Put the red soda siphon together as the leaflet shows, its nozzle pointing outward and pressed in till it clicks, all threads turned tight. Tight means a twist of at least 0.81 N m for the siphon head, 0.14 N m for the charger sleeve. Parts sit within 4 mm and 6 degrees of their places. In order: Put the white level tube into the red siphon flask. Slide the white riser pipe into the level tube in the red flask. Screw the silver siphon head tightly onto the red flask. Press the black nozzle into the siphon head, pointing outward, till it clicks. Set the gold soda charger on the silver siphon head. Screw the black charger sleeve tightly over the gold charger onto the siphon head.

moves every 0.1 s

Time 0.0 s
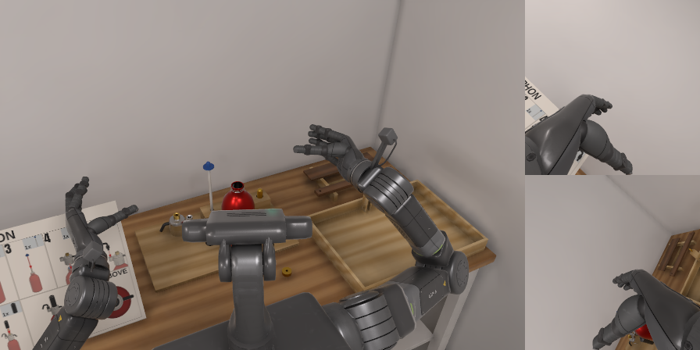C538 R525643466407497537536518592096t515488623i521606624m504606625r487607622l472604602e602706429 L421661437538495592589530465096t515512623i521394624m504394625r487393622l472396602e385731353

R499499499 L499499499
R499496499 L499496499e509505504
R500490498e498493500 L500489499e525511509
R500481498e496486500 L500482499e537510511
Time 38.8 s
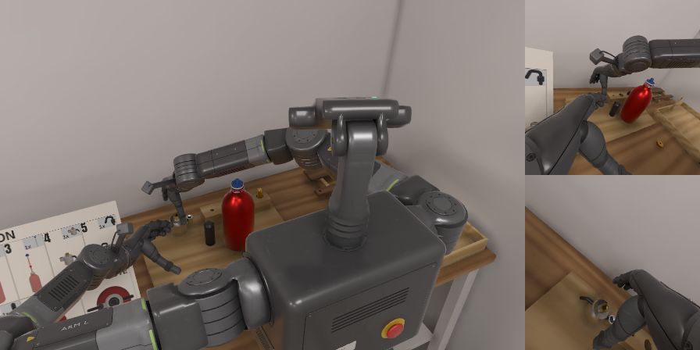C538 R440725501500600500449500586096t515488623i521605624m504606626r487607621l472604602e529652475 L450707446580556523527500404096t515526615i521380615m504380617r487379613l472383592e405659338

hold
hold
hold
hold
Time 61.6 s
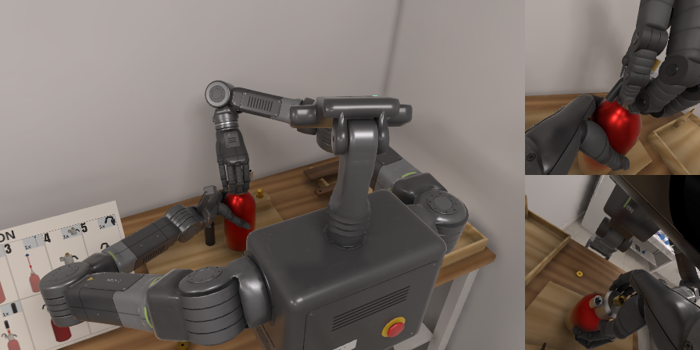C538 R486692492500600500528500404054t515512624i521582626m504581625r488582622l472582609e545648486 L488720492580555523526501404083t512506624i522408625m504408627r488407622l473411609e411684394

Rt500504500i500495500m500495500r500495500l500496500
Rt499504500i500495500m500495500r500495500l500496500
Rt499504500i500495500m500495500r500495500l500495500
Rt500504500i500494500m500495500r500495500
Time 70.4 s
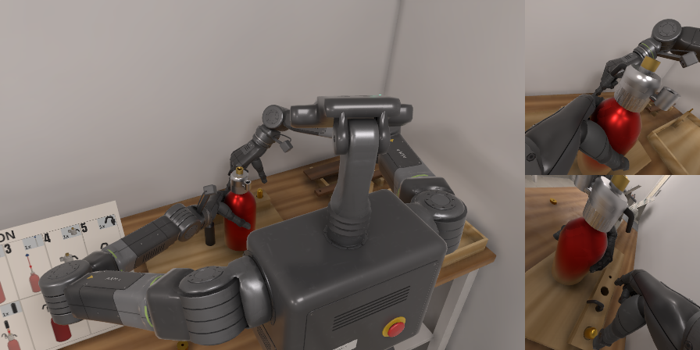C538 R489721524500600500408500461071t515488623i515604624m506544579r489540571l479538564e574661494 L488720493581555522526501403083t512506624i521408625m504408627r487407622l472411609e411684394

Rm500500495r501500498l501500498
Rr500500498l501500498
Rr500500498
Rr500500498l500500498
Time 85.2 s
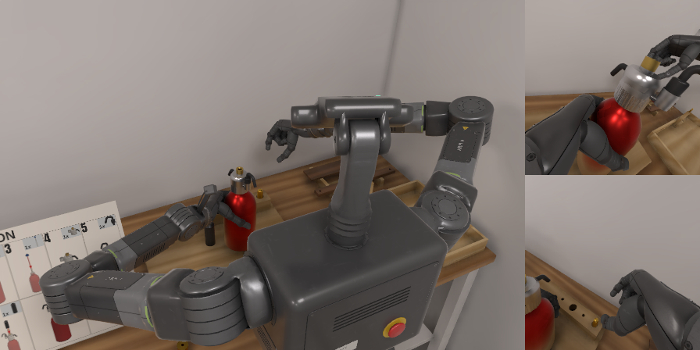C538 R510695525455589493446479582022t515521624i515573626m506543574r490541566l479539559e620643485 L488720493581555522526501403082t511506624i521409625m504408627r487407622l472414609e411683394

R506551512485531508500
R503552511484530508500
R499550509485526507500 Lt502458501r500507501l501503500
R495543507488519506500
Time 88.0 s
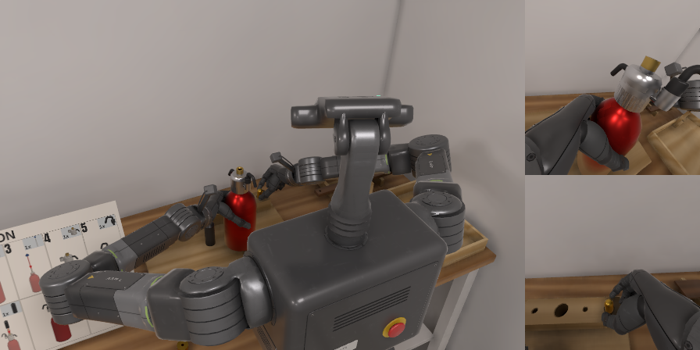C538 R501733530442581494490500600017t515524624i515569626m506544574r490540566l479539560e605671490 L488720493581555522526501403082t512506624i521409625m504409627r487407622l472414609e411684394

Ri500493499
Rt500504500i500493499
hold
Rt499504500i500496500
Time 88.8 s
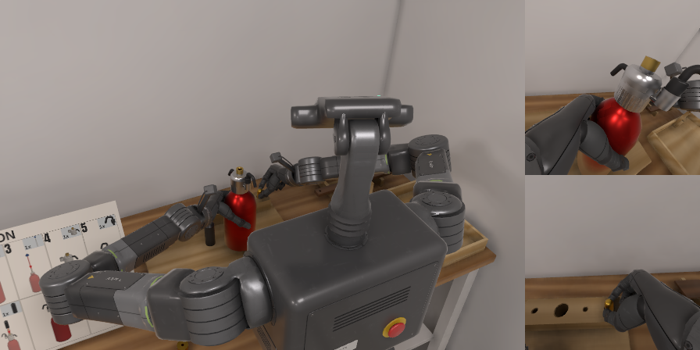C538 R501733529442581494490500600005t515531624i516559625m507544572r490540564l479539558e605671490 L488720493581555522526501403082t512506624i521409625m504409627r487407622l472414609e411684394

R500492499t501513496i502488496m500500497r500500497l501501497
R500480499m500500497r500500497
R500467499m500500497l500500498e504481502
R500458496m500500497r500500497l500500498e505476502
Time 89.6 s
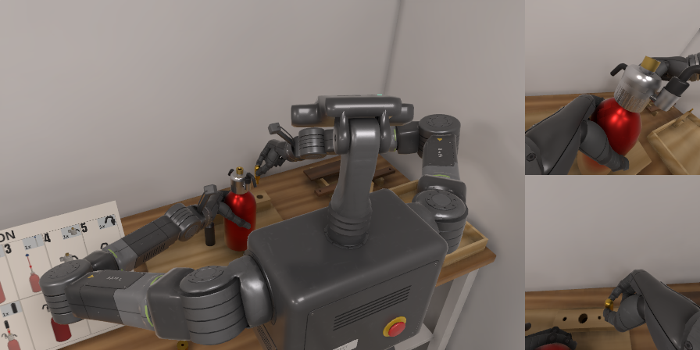C538 R498704522441581494491501600005t515532624i516559625m507544565r490541558l478541553e607658491 L488720493581555522526501403082t512506624i521409625m504409627r487407622l472414610e411683394

R488450468499500501500
R487450466
R486448466498500501500m500501498r500501499l500501499
R487450466e486473502
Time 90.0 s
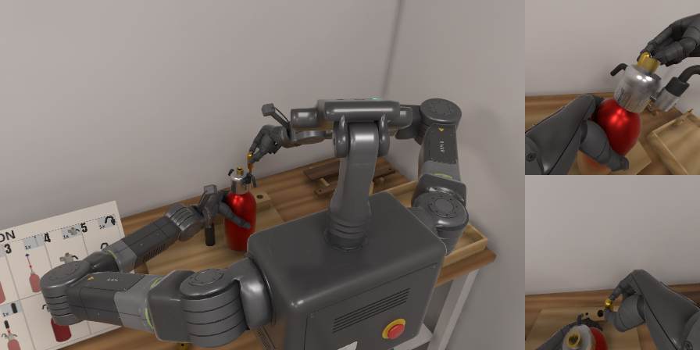C538 R493684508440580492491503600005t515532624i516559625m507545563r490542557l478542551e604648492 L488720493581555522526501403082t511506624i521409625m504409627r487407622l472414610e411684394

R487453466e484471501
R488456468499499501500e485473500
R490471471498499500500
R492482478
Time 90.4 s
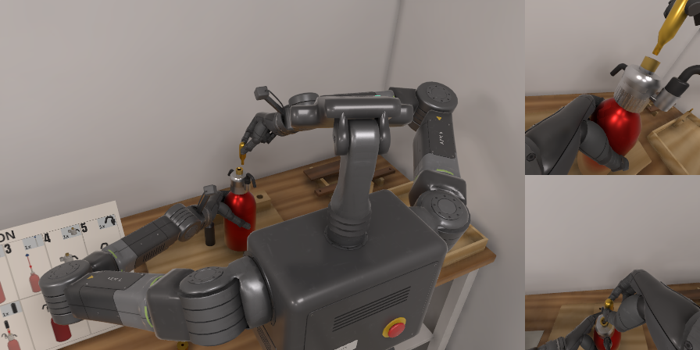C538 R489669496440580491490504599006t515532624i516559625m507545562r490542556l478542551e598638492 L488720493581555522526501403082t511506624i521409625m504409627r487407622l472414610e411684394

R495496486499500500500
R498499494
hold
R501499499
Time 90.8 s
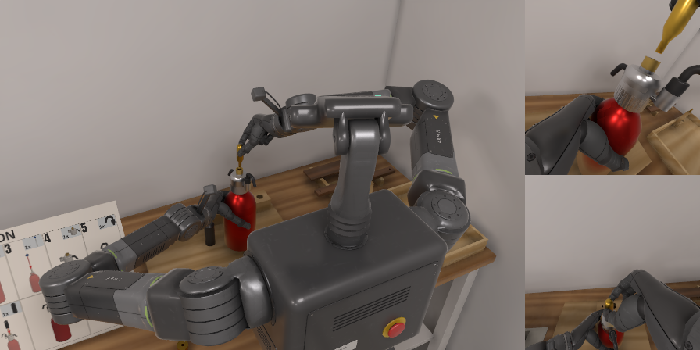C538 R488668494440579490491505599006t515532624i516559625m507545562r490542556l478542551e596637492 L488720493581555522526501403082t511506624i521409625m504409627r487407622l472414610e411683394

hold
Lt502459501l501502500
hold
R501500499
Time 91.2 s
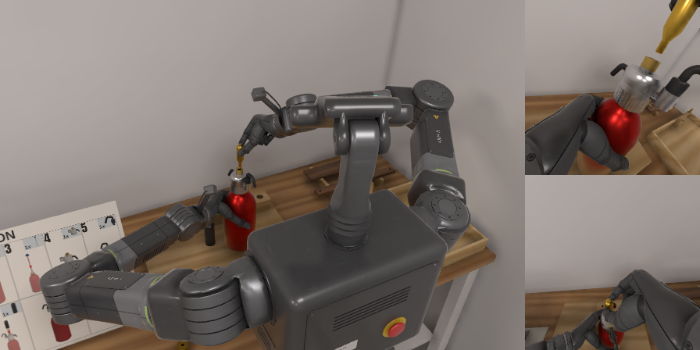C538 R488668494440579490491505599006t515532624i516559625m507545562r490542556l478542551e596637492 L488720493581555522526501403082t511506624i521409625m504409627r487408622l472414609e411684394

R500502499t503512497r500501499
R500504499 Ll501503501
R499505499501500499500
R499505499
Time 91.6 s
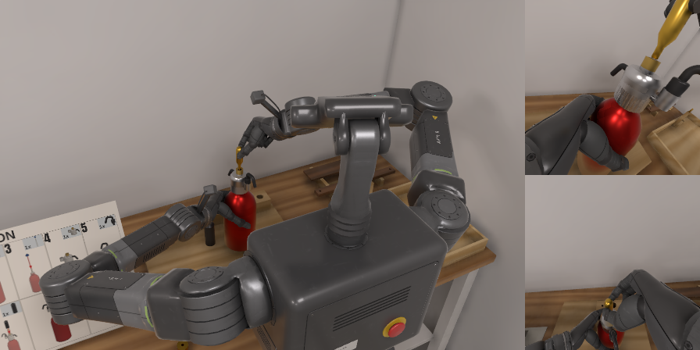C538 R488670493441580491490504599006t517532624i516559625m507545562r490543556l478542551e595638492 L488720493581555522526501403082t511506624i521409625m504409627r487408622l472414610e411684394

R500505499
R501505499
R501505499
R501505499t500512497 Lt503459502l501502500
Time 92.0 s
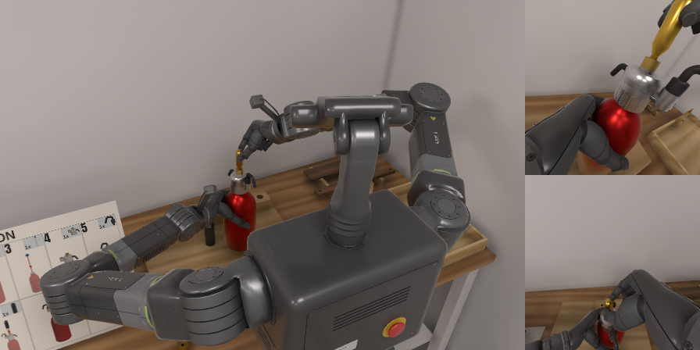C538 R488673494441580491491504599006t517532624i516559625m507545562r490543556l478542551e595639493 L488720493581555522526501403082t511506624i521409625m504409627r487408622l472414610e411684394

hold
R501501498
hold
hold
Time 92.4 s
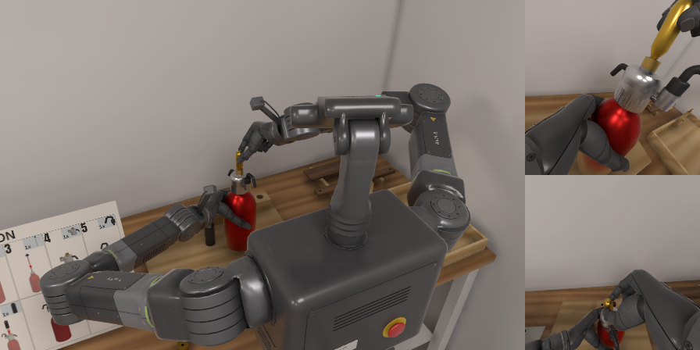C538 R488673493440580491491504599006t516532624i516559625m507545562r490543556l478542551e595640493 L488720493581555522526501403083t512507624i521409625m504409627r487408622l472414609e411684394

R501499500 L501499499500500500500
hold
hold
hold
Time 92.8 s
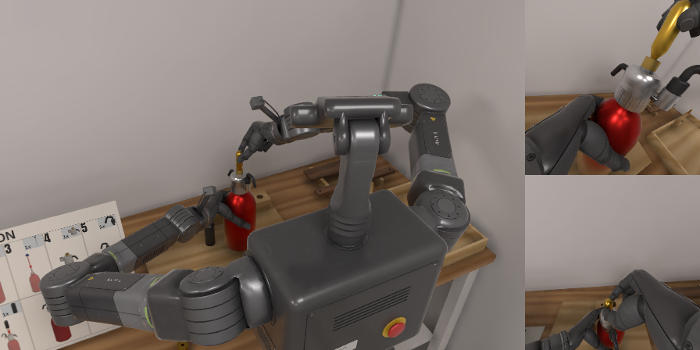C538 R488673493441580491491504599006t516532624i516559625m507545562r490543556l478542551e595640493 L488720493581554523526502403083t512507624i521409625m504409627r487408622l472414609e411684394

hold
hold
R500499499t500507498i501493498 Lt501477503i500516500m500516497r500503500l500502500
Rt500501500i500499500 Lt500498500i500502500m500502500r500501500l500501500
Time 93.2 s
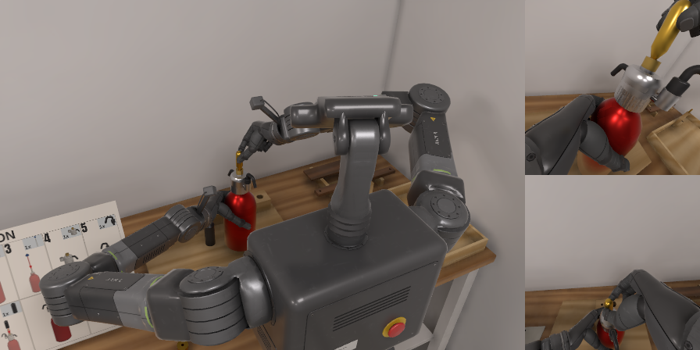C538 R488673493441580491491504599006t516531624i516560625m507545562r490543556l478542551e595640493 L488720493581554523526502403084t512508623i521409625m504409627r487408622l472414609e411684394

Rt500499500i500501500 Lt500501500i500499500m500499500r500499500l501500500
Rt500498500i500501500 Lt500501500i500498500m500498500r500498500l500498500
Rt500498500i500502500 Lt501500501i500498500m500498500r500497500l500496500
Rt500498500i500502500 Lt501499501i500498500m500498500r500497500
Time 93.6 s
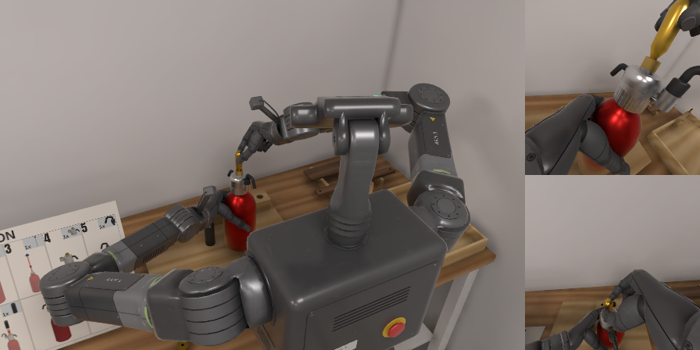C538 R487673493441580491491504599010t516529624i516562625m507545562r490543556l478542551e595640493 L488720492581554522526502403093t511514622i521405625m504406627r487405622l472410609e411684394

Rt500493500i500508500m500500502r500499502l500499501 Lt503503499i500490500m500489499r500492500l500491497
Rt499494500i499508500m500499507r500498506l501498505 Lt504508496i500484497m500482496r501487498l500486493
Rm499500507r500499505l501497505 Lt504513492i500477491m500481493r501483495l500479488
Rm499500506r500499503l501499505 Lt507518487i500480489m500484491r501486494l501483489
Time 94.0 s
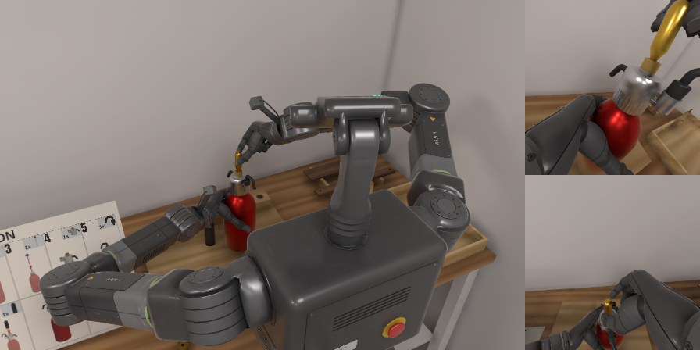C538 R488673493441580491491504599019t516523624i515570625m506544569r490541561l478539555e595640493 L488720492581554522526501403096t516526616i521384619m504386621r487389618l472393601e411684394

Rt499499500i500501500m500499505r500500502l500500503 Lt502514488i500491494r500489494
Rr500500502l500500503 Lt497508491i500500499r500493495l500495496
R504495499m500500503r500500502 L495496499t496503495m500499499r500496497l499495496
R510487500r500500502 L485489496t497501498i500501500
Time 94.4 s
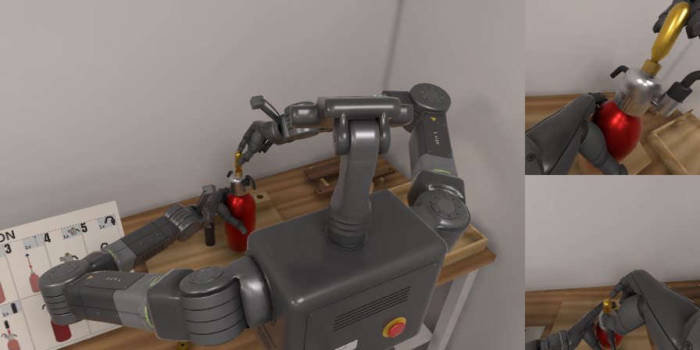C538 R488672494441580491491504599020t515522624i515571625m506543573r490541563l478539559e595639493 L486719492581555522526501403096t515537605i521380616m504380617r487380613l472384594e411683394

R517487503499497501500r500500502l501500501 L475481494t499499501
R521499505498492504500r500500502 L469477491500501502500t500494506
R523517510498488507500 L468477492500501508500t501492508
R524535513498483510500r500499501 L475481496499503518500t501492507e492459498
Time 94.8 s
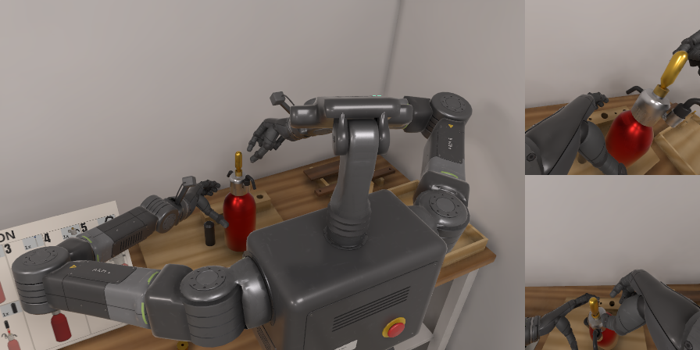C538 R496675497438576482478506597020t515522624i515571625m506544574r490541565l479539560e608644490 L474711489577560522525503403096t515531612i521380615m504380617r488379613l472384593e405668389

R523546515497480512500 L484489499498505528500e498465507
R521552515497480514500 L490493502497507534500t500497502
R516551512497482514500e525527485 L493497502497507536500
R509548507498485513500e511520492 L495499502496508536500
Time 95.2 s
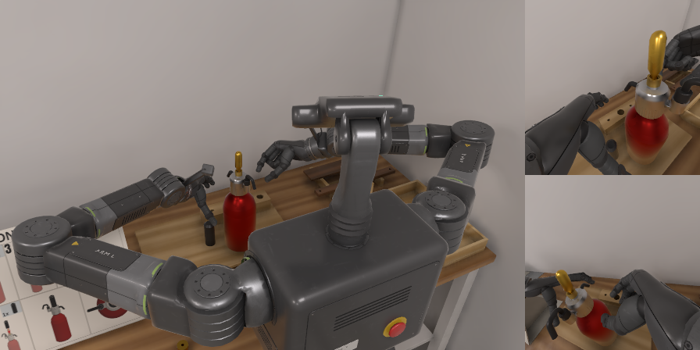C538 R503695502433562460452504587020t515522624i515571625m506544574r490540566l479539560e624658484 L468710489542590511514506401096t515527615i521380615m504380617r488379613l472383593e405656394

R501540503499490511500e502515498 L495504502495508534500
R494531498500494508500e493513503 L496513502495508532500
R491520495501497504500 L498521501495506527500
R494508496 L499524500497504517500
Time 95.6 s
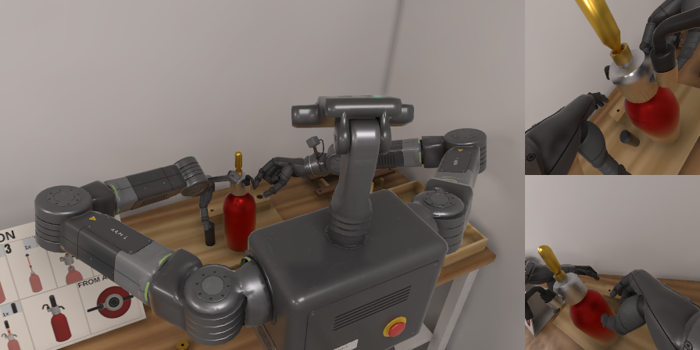C538 R501707501431556454445500583020t515522624i515571625m506544574r490540566l479539560e622663484 L465716490503600500502500400096t515526615i521380615m504380617r488379613l472383593e412648407

R498501497 L500522499498502508500
L499513497
L500504498
L500499499501500500500
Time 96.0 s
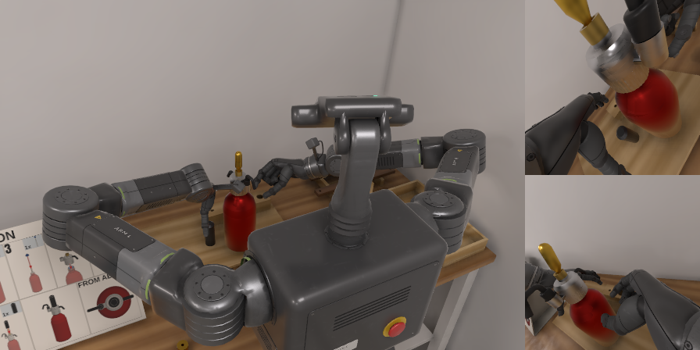C538 R501707501431556454445500583020t515522624i515571625m506544574r490540566l479539560e622664484 L465721490499600499501499400096t515526615i521380615m504380617r488379613l472383593e413650410

hold
hold
hold
hold
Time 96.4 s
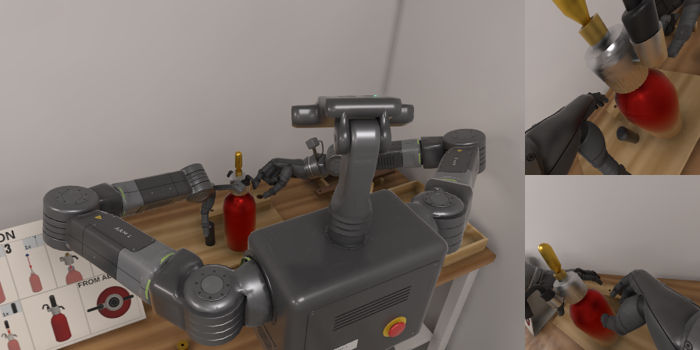C538 R501707501431556454445500583020t515522624i515571625m506544574r490540566l479539560e622664484 L465721490499600499501499400096t515526615i521380615m504380617r488379613l472383593e413651410

R499499498
L499499498
hold
hold
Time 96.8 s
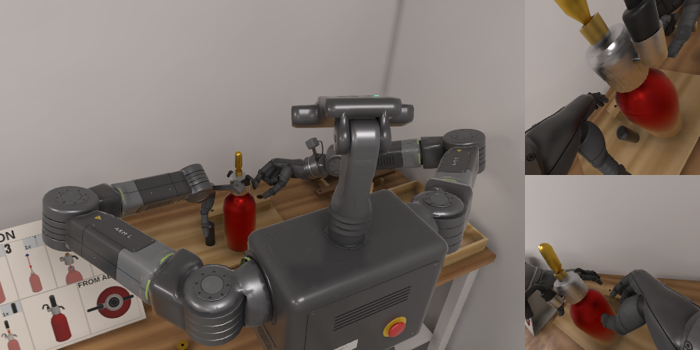C538 R501707501431556454445500583020t515522624i515571625m506544574r490540566l479539560e622664484 L465721490499600499501499400096t515526615i521380615m504380617r488379613l472383593e413651409

hold
Li500501500
Lt500498502i501503503m501501501r500505502l500500499
Lt501493505i502508506m501506504r500530505l501515510
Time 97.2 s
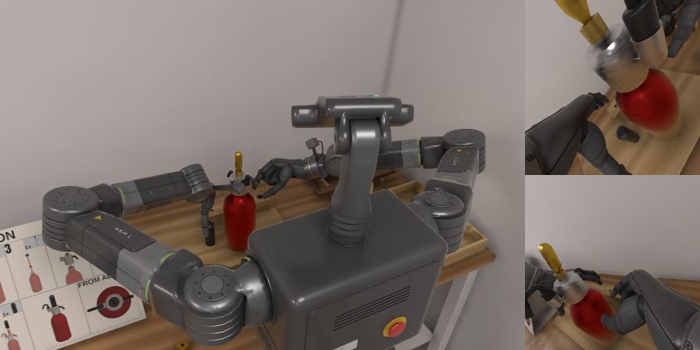C538 R501707501431556454445500583020t515522624i515571625m506544574r490540566l479539560e622664484 L465721490499600499501499400096t515525616i522381617m504380617r488384614l472385594e413651409

Lt501489507i502509507m502510507r501570485l503549511
Lt501489506i502511506m502512507r502569461l506571485
Lt500492504r502541453l505556457
Lr501510471l503524459
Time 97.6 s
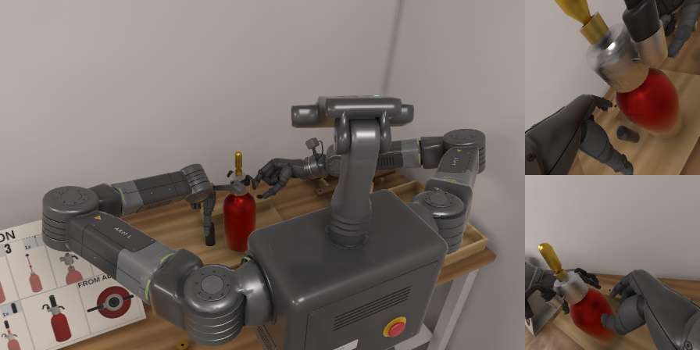C538 R501707501431556454445500583020t515522624i515571625m506544574r490540566l479539560e622664484 L465721490499600499501499400096t516513623i524393624m506393625r489459574l478461573e413651409

Lr501502488l500503479
Lt499500500l501500496
Lr500501497l501500498
Lr500500498l501500498
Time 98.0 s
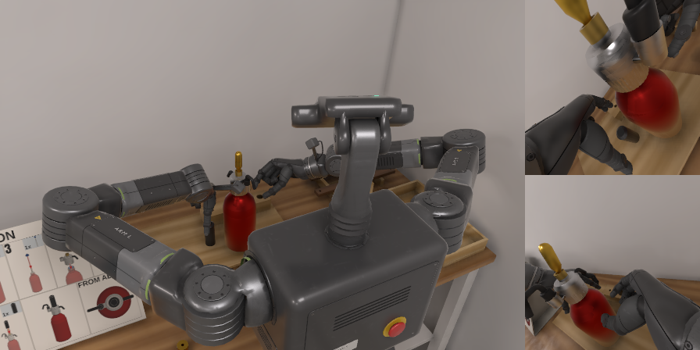C538 R501707501431556454445500583020t515522624i515571625m506544574r490540566l479539560e622664484 L465721490499600499501499400096t515513623i524394624m506393625r490460567l479462562e413651409

hold
Rt500499500i500502500m500500501
Rt500489502i500515500m500501506r500500503 Ll500499499
Rt499469499i500535494m498520531r499504520l500499511
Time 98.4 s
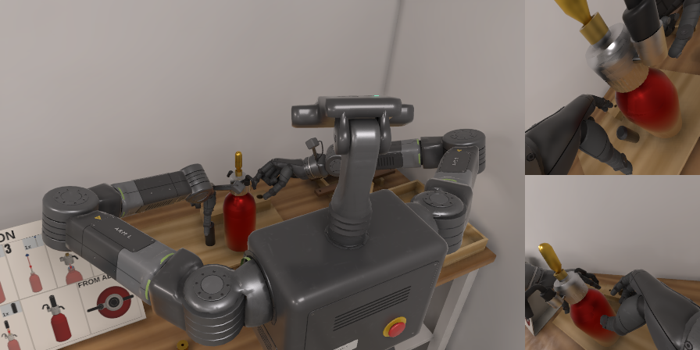C538 R501707501431556454445500583032t515515626i515581626m506544579r490540568l479539560e622664484 L465721490499600499501499400096t515512623i524394624m506393625r490460566l479461560e413651409

Rt499454490i503543489m496557540r496535546l498513536
Rt498458484i506537486m498580524r496577539l493552542
Rt499472483i505524487m500561503r497579516l490580515
Rt501487490i503513491m501529493r501554492l491568488
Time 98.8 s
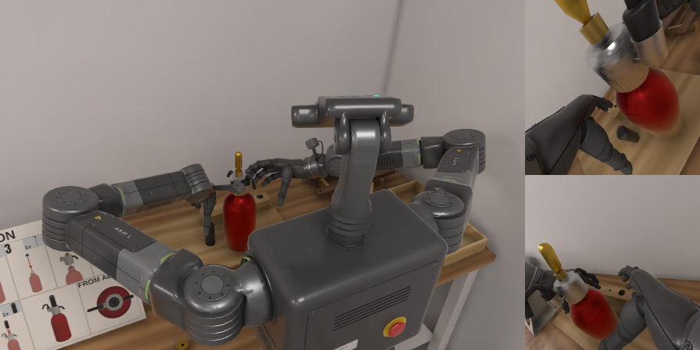C538 R501707501431556454445500583096t513467610i520626610m504623612r486617612l470605601e622664484 L465721490499600499501499400096t515512623i524394624m506393625r490460566l479461560e413651409

Rt502495494m501511494l497535478
Rm500506497r501508495
R497501496t501504504i500495504m500498503r501496504l503496504 L500501499t500496501i500508501m500505500
R490507491t500510509i500492507m500493507r500496504 L500508499t500490501i500513501m500511500
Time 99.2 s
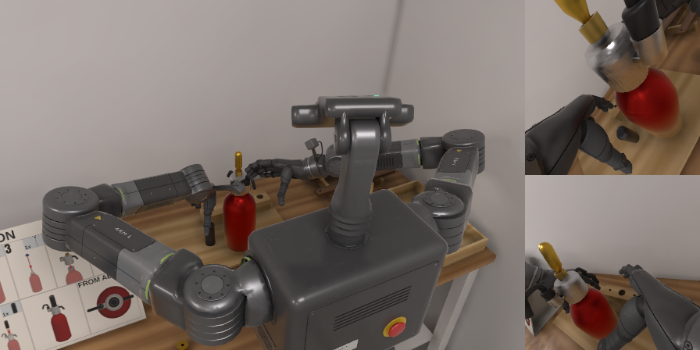C538 R500707500431556454445500583096t515466609i521627609m504627611r488627608l471619590e622664485 L465722490499600499501499400096t515510624i524400625m506397625r490460566l479461560e413651409

R482513486t500506506i500499500m500501500l501499501 L499515499t500489501i500514500m500512500
R477516483499500500500t500504502i500498501m500499500r500496503l501500500 L499518499t500488500i500512500m500512500e501509502
R475517483t500499499i500496503m500496503r500496503 L499518499501500499500t500488500i500513500m500512500e501509501
R476517484t500501500i500497503m500495504l500499501 L500516499t500487500i500513500m500512500
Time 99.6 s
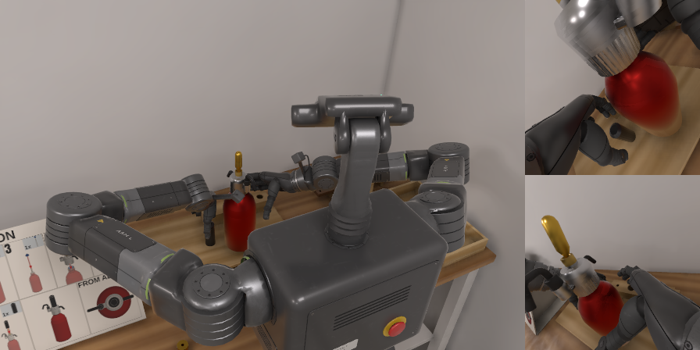C538 R491714493431555454444501583096t515471613i521622613m504623614r487622612l472618592e616673486 L465729490500600500501500400064t515494624i524417625m506413625r490460566l479461560e414654410

R479516486t500502501i500497503m500496504 L500513498t500487500i500511500m500512500
R482515487t499500500i501500500m500500499 L501508498t500489500i500505500m500511500
R486510490t500504502i500497501m500499500 Lt500497500i500503500m500505500
R492505494t500500501i500498501m500499501 Lt500498500m500503500
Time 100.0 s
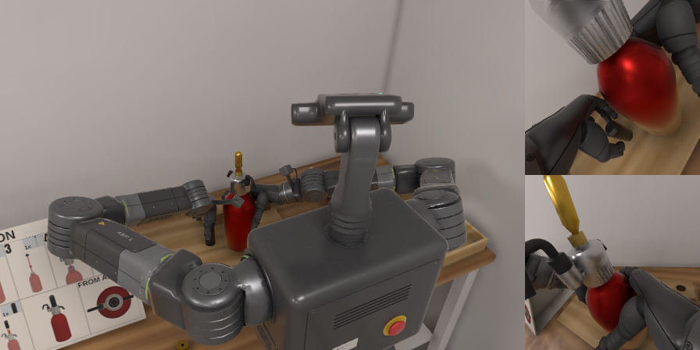C538 R484720489431555454445500583096t515474614i521620614m504621615r487621613l472617592e609683485 L465732490500600500501500400043t515483624i524425625m506424625r490460566l479461560e414657410

Rt500499499i500500501m500500501 Lt500499500i500502500
Rt500502501i500498501m500499500 Lt501487498i499507499m500507498r500500498l500500498
Rt500509504i500494503m500496501 Lt500498500i500499500m500501500r500501500l500501500
Rt500499500i500500501m500500501 Li500498500r500500501
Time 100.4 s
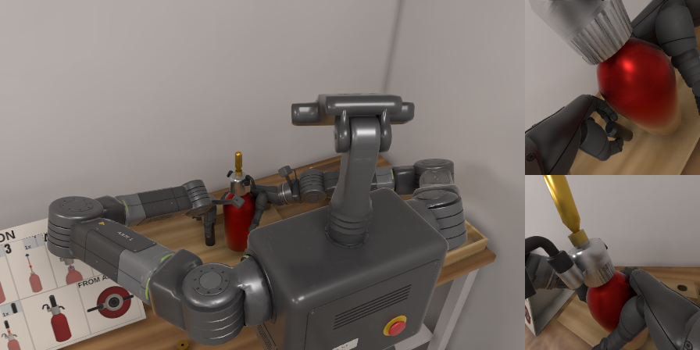C538 R484720489431555454445500583096t515478617i521616617m504619616r487621613l472617592e609684484 L465732490500600500501500400035t515477624i524428625m506428625r490460565l479461559e414657410

Rt500497499i500502500 Lm500497501r500500501l500500501
Ri500503499
R501500498i500501499
hold
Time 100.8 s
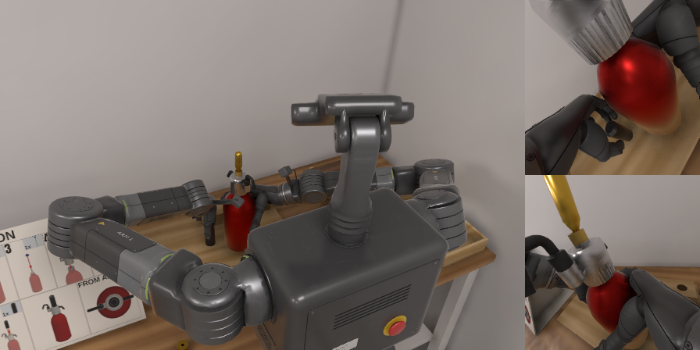C538 R484720489431556454445500583096t515474615i521620616m504621617r487621613l472617592e609684484 L465732490500600500501500400040t515481624i524426625m506426625r490460566l478461560e414657410

hold
hold
Rt500503502i500495503m500494503r500495503l500495504 Lt500495500i500504500m500504500
Rt500505503m500494504r500495504 Lt500494500m500505500
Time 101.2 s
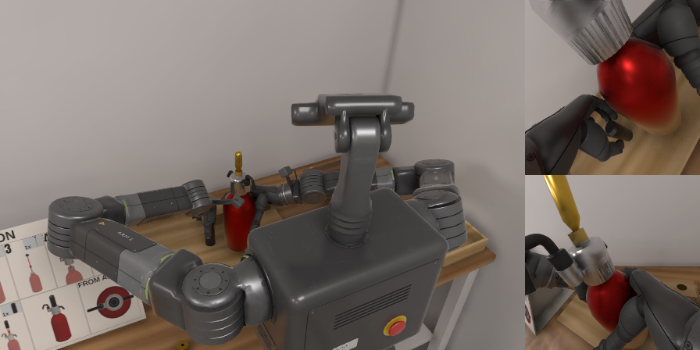C538 R484720489431555454445500583096t515475616i521617617m504618619r487618614l472614595e609685484 L465732490500600500501500400035t515478624i524428625m506428625r490460566l478461560e414657410

Ri500495503m500494503r500495503l500495504 Li500504500m500505500
Ri500496502m500495503r500495503l500495504 Lt500495500i500504500m500505500
Rt500502501i500497503m500495503r500495503l500494504 Lt500496500i500504500m500505500
Rt500503501i500497502m500496503r500496503l500495504 Lt500496500i500504500m500505500
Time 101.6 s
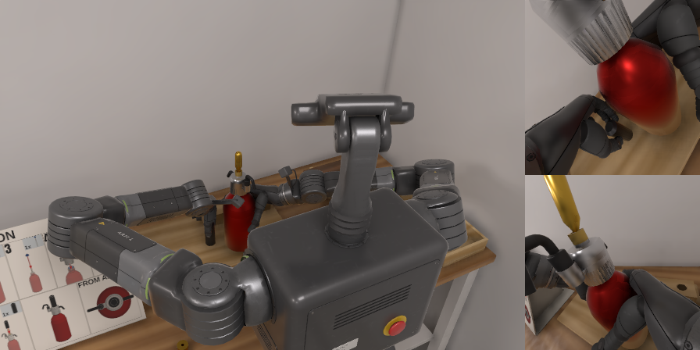C538 R484720489431555454445500583096t515480618i521613620m504611623r488612619l472607600e609684484 L465732490500600500501500400025t515473625i524433625m506434625r490460566l478461560e414657410

Rt500503502i500502499m500495503r500496503l500496503 Lt500501500i500504500m500499500
Rt500503502m500495502r500495503l500497502 Lt500499500i500499500m500501500
Rt500505502m500494501r500494502l501496502 Lt501487497i499503499m500506498r500500499l501500499
Rt500506503m500495501r500493501 Lt502475492i498509497m500512496r500500497l501500497
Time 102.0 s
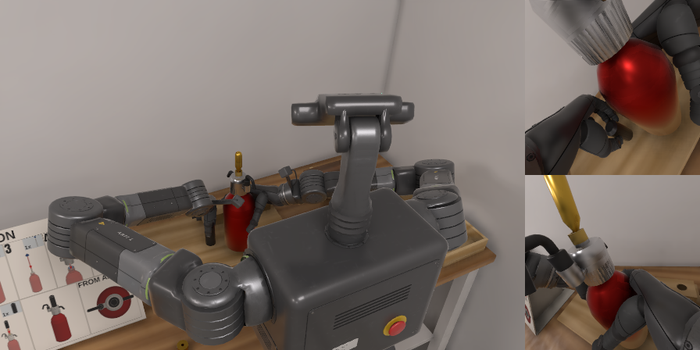C538 R484720489431555454445500583096t515485621i521615619m504604625r488606622l472602603e609684484 L465732490500600500501500400023t515472624i524434625m506435625r490460565l479461559e414657410

Rm500495500r500495500 Lt502478493
Rt500504502m500495500r500496500l500501500 Lt502477492i499512497m499512495r500500497l501500497
Rt501500500m500496500r500496500 Lt502477492r500500497l501500497
Rm500495500r500496500 Lt502476491i498513496m499513494r500500497
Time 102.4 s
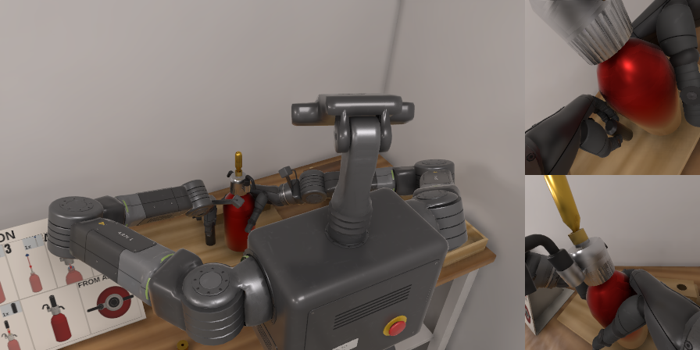C538 R484720489431555454445500583096t515487623i521615619m504600625r488601622l472603603e609685484 L465732490500600500501500400021t516470624i524434625m506435625r490460561l479461555e414657410

Rt500511503i500494502m500497500r500501500l500498501 Lm500512495r500500497l500500498
Rt499526505i500488504m500494500 Lr500499497l500500498
Rt500538503i499482505m500491500r500501500
Rt501533502m500487500r500495501 Lr500499498l500499498
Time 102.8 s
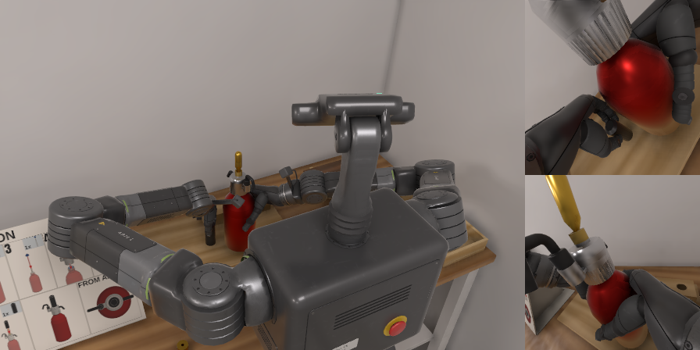C538 R484720488431555454445500583090t514498626i521607621m504600625r488602622l472601604e609685484 L465732490500600500501500400021t516470624i524434625m506435625r490460558l479461553e414657410

Rt501530501i500485504m500482499r500493501l500498501 L500495499
Ri500488504r500492501 L500484499
Rt501529501 L500469500500498500500t501476491r499499499l500499499
L500457500500495500500e499475499
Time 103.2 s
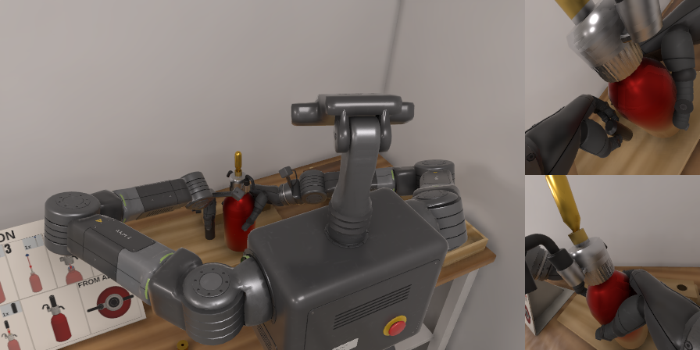C538 R484720489430555454445500583087t514499625i521604622m504598625r487600622l472599605e609685484 L465724490500600500503500400021t515470624i524434625m506435625r490459557l478459552e413654410

R500499499 L500449499500493500500e500469497
Re499497503 L500444498499491500500r500498499l500499499
L500442499499489501500t502473489i498514495m500514494
L500439500500488501500t503470488i498516495m500515494
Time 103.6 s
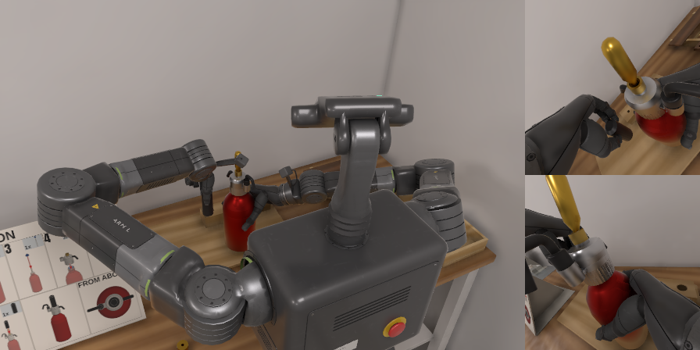C538 R484720489430555454445500583087t514499625i521604622m504598625r487600622l472599605e609684485 L465701490500600500517500401020t515470624i524435625m506435625r490457556l478458551e414640409

L501442499499487500500t503468487i498517494m499516493
L501439499500487500500m499516493
L500438500500487501500
L500439499499487501500e515467501
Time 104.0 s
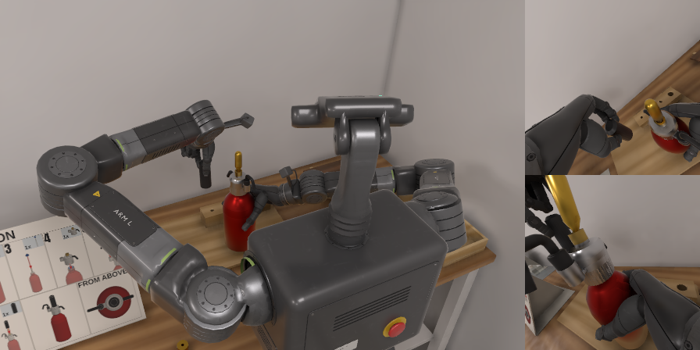C538 R484720489430555454445500583087t514499625i521604622m504598625r487600622l472599605e609684485 L465677490499600499535500406020t514470624i525435625m506436625r490457556l478458550e418629409

L502439499499486500500e518466501
L505440499500486500500e522467503
L512444500500486501500
L523453501500485501500
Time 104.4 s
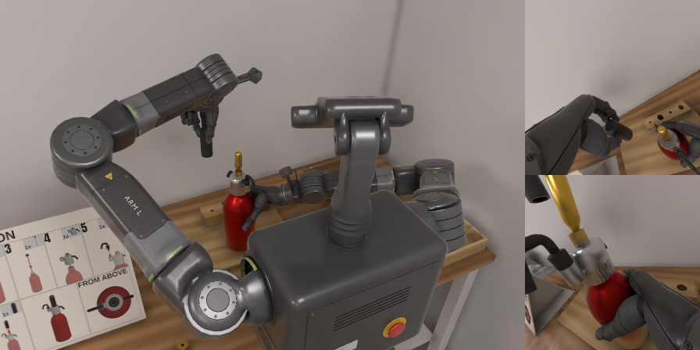C538 R484720489430555454445500583087t514499625i521604622m504598625r487600622l472599605e609685485 L468654490499600499553499415020t514470624i525435625m506436625r490457556l478458550e426615410

Ri500490503m500483500r501493501 L534468501499486501500t505468486
L543487501499487501500
L542503501500490500500e537490520
L529514501501493500500
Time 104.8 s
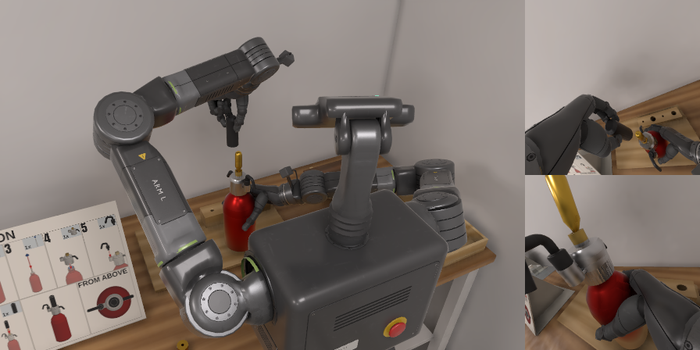C538 R484720489430555454445500583087t514499625i521605622m504598626r488600622l472599605e609685485 L485650492499600498566499425020t515470624i525435625m506436625r490457556l478458550e442608419

L514515500
L504510498500499500500
hold
hold
